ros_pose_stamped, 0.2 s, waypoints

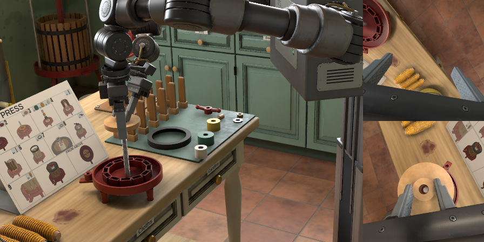R 596 -110 251, 44 36 -82, 64 -77 1, 39. L 595 152 331, 0 0 -100, 0 100 0, 110. Base. Camera 573 1552 916, -8 -92 -39, -99 12 -6
right_pose: {position: {x: 0.5964, y: -0.1095, z: 0.2511}, orientation: {x: -0.897, y: -0.328, z: -0.281, w: 0.100}}
right_gripper: {position: 0.0386}
left_pose: {position: {x: 0.5946, y: 0.1523, z: 0.3306}, orientation: {x: 0.000, y: -1.000, z: 0.000, w: 0.000}}
left_gripper: {position: 0.1100}
base: {forward: 0.0000, left: 0.0000, turn_left: 0.000}

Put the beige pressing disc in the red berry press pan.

right_pose: {position: {x: 0.5973, y: -0.1100, z: 0.2423}, orientation: {x: -0.896, y: -0.327, z: -0.282, w: 0.100}}
right_gripper: {position: 0.0289}
left_pose: {position: {x: 0.5942, y: 0.1517, z: 0.3308}, orientation: {x: 0.000, y: -1.000, z: 0.000, w: 0.000}}
